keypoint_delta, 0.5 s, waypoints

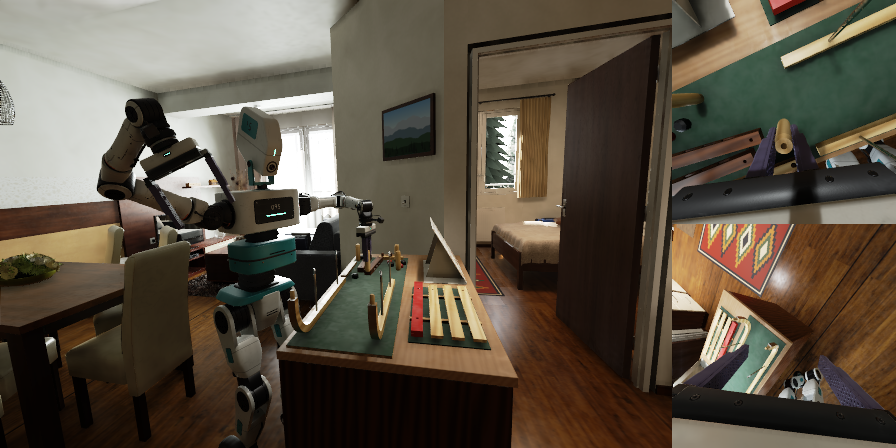R -326 58 756, 41 91 8, -90 41 -15, 128. L 137 385 1483, 0 100 0, -50 0 -86, 25. Base. Camera 504, -1 14 99, 100 5 0

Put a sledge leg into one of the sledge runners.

R501500500 L562371369511500522486500479 B500500500
